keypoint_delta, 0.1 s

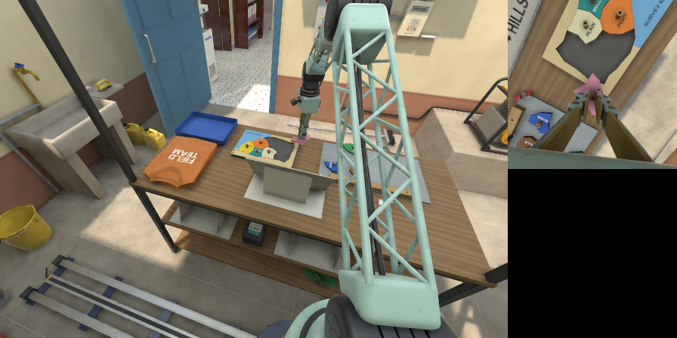R 265 721 981, 1 100 -1, -8 1 100, 14. Base. Camera 826, 0 71 70, 100 0 0

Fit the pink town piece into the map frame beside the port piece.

R446504520492500516504500488 B500500500
